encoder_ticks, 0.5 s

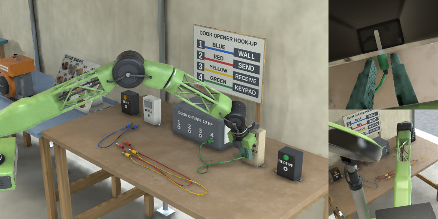R joints 13 61 60 22 45 -59, 1155 -195 840, 32 20 -93, 53 -85 0, 25. Torso joints 593. Base. Camera 386 -2067 1880, 20 90 -38, 97 -22 -2
2200,2746,2729,2299,2558,1376,25,593,0,0,2048

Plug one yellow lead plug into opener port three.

2217,2658,2893,2359,2540,1183,25,593,0,0,2048
